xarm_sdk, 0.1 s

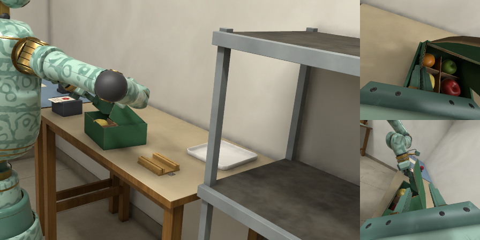R 411 -201 1061, 28 95 -13, 66 -10 75, 45. L 467 27 953, 77 -15 -62, -13 -99 7, 4. Base. Camera -592 -1500 1472, 69 65 -30, 70 -71 8
right.set_servo_cartesian([410.7, -201.1, 1061.3, 99.7, -40.8, 156.9])
right.set_gripper_position(347)
left.set_servo_cartesian([467.3, 26.5, 952.9, 173.1, -51.3, -2.4])
left.set_gripper_position(29)
base.move(0.0, 0.0, 0.0)

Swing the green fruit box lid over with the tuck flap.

right.set_servo_cartesian([410.7, -201.6, 1063.5, 98.1, -43.2, 157.1])
left.set_servo_cartesian([467.7, 25.2, 951.4, 173.8, -51.0, -3.1])
left.set_gripper_position(42)
base.move(0.1, 0.0, 0.0)
